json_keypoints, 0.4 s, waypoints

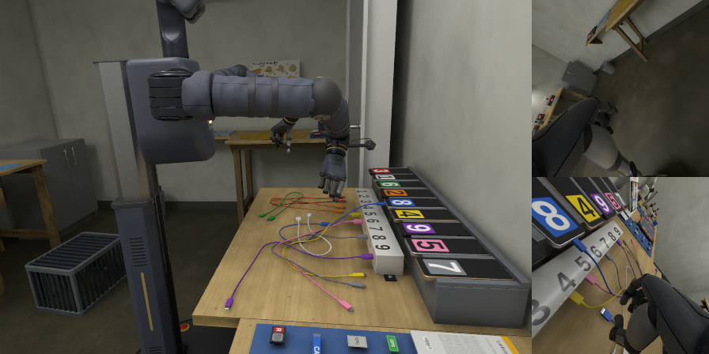R 476 -77 76, -18 4 -98, -22 -97 0, 8, tips 17 31 106, 18 64 108, 6 44 74, -10 41 65, -21 39 59. L 389 413 144, -18 -7 -98, 34 -94 0, 71, tips 15 12 123, 15 -104 124, 6 -43 74, -10 -40 67, -21 -39 60. Base. Camera 207 -1006 432, 7 96 -28, 99 -9 -5
{"right": {"points": [497.5, -82.3, 194.0, 478.9, -63.4, 76.1, 472.7, -90.7, 76.0], "thumb": [17.4, 30.6, 106.3], "index": [17.9, 63.6, 107.8], "middle": [6.0, 43.6, 74.1], "ring": [-9.8, 40.7, 65.0], "little": [-21.5, 39.2, 59.3]}, "left": {"points": [410.2, 421.6, 261.7, 404.5, 370.7, 144.1, 373.2, 456.0, 143.8], "thumb": [15.1, 12.3, 123.0], "index": [15.3, -104.0, 124.3], "middle": [6.1, -43.3, 74.4], "ring": [-9.8, -39.7, 66.5], "little": [-21.3, -39.0, 59.5]}, "base": [0.0, 0.0, 0.000]}

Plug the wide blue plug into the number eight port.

{"right": {"points": [431.7, -83.5, 174.8, 411.8, -65.5, 56.9, 406.7, -93.7, 56.9], "thumb": [17.5, 29.6, 106.5], "index": [17.6, 64.1, 108.0], "middle": [5.7, 43.5, 74.5], "ring": [-9.8, 40.5, 66.3], "little": [-21.2, 39.2, 59.4]}, "left": {"points": [410.5, 421.0, 261.9, 404.9, 369.9, 144.2, 373.4, 455.8, 143.9], "thumb": [15.1, 12.0, 123.1], "index": [15.8, -105.7, 124.1], "middle": [6.2, -43.3, 74.3], "ring": [-9.9, -39.4, 67.3], "little": [-21.1, -39.0, 59.4]}}
